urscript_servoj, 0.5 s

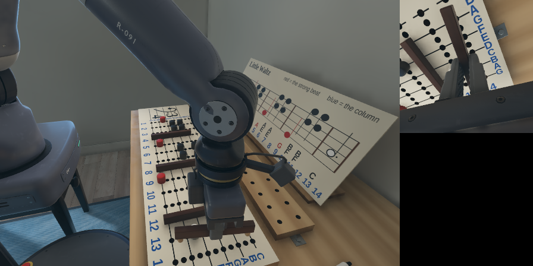R joints 35 48 85 0 48 -24, 452 -271 64, 0 0 -100, -18 -98 0, 11. Torso joints 506. Base. Camera 359 -481 383, 25 83 -50, 96 -28 1
servoj([0.6048, 0.8296, 1.4788, -0.0013, 0.8369, -0.4258])
rq_move(230)
set_torso([0.506])
set_base([0.000, 0.000, 0.0000])

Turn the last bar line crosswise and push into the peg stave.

servoj([0.6274, 0.8691, 1.5057, -0.0012, 0.7712, -0.6064])
rq_move(255)
set_base([0.000, 0.000, -0.0003])
